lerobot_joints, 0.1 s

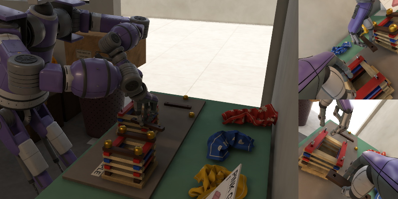R joints 103 41 -89 85 107 -54 -44, 542 -95 127, 1 0 -100, 19 98 0, 15, tips 15 31 124, 24 60 125, 6 61 125, -10 41 57. L joints 106 37 -93 132 42 -88 89, 428 40 160, 0 1 -100, -99 13 0, 28, tips 15 -24 124, 24 -68 126, 6 -68 125, -10 -41 60. Torso joints 444. Base. Camera 922 -1007 634, -34 85 -39, 93 37 1
{"right_j1.pos": 103.3, "right_j2.pos": 41.4, "right_j3.pos": -88.7, "right_j4.pos": 85.3, "right_j5.pos": 106.5, "right_j6.pos": -53.9, "right_j7.pos": -44.1, "right_grip.pos": 15, "right_thumb_x.pos": 15.3, "right_thumb_y.pos": 30.8, "right_thumb_z.pos": 123.9, "right_index_x.pos": 24.1, "right_index_y.pos": 60.5, "right_index_z.pos": 125.1, "right_middle_x.pos": 6.5, "right_middle_y.pos": 60.8, "right_middle_z.pos": 125.3, "right_ring_x.pos": -9.8, "right_ring_y.pos": 41.2, "right_ring_z.pos": 57.2, "left_j1.pos": 105.9, "left_j2.pos": 36.6, "left_j3.pos": -92.9, "left_j4.pos": 131.9, "left_j5.pos": 42.4, "left_j6.pos": -88.5, "left_j7.pos": 89.1, "left_grip.pos": 30, "left_thumb_x.pos": 14.6, "left_thumb_y.pos": -24.5, "left_thumb_z.pos": 124.3, "left_index_x.pos": 24.3, "left_index_y.pos": -67.9, "left_index_z.pos": 125.7, "left_middle_x.pos": 6.3, "left_middle_y.pos": -67.8, "left_middle_z.pos": 125.3, "left_ring_x.pos": -9.9, "left_ring_y.pos": -40.9, "left_ring_z.pos": 60.2, "t1.pos": 444.0, "forward.pos": 0.0, "left.pos": 0.0, "turn_left.pos": 0.0}

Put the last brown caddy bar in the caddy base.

{"right_j1.pos": 107.8, "right_j2.pos": 39.3, "right_j3.pos": -89.8, "right_j4.pos": 90.8, "right_j5.pos": 106.0, "right_j6.pos": -54.5, "right_j7.pos": -37.2, "right_grip.pos": 0, "right_thumb_x.pos": 17.1, "right_thumb_y.pos": 49.5, "right_thumb_z.pos": 117.2, "right_index_x.pos": 22.4, "right_index_y.pos": 50.9, "right_index_z.pos": 122.0, "right_middle_x.pos": 5.5, "right_middle_y.pos": 52.2, "right_middle_z.pos": 120.8, "right_ring_x.pos": -9.8, "right_ring_y.pos": 41.3, "right_ring_z.pos": 57.0, "left_j1.pos": 108.1, "left_j2.pos": 51.1, "left_j3.pos": -92.3, "left_j4.pos": 131.1, "left_j5.pos": 49.3, "left_j6.pos": -69.9, "left_j7.pos": 65.2, "left_grip.pos": 30, "left_thumb_x.pos": 15.4, "left_thumb_y.pos": -25.1, "left_thumb_z.pos": 124.3, "left_index_x.pos": 24.3, "left_index_y.pos": -68.4, "left_index_z.pos": 125.7, "left_middle_x.pos": 6.3, "left_middle_y.pos": -68.1, "left_middle_z.pos": 125.3, "left_ring_x.pos": -9.9, "left_ring_y.pos": -39.9, "left_ring_z.pos": 65.2, "t1.pos": 443.4, "forward.pos": -0.1, "left.pos": 0.1, "turn_left.pos": 0.0}
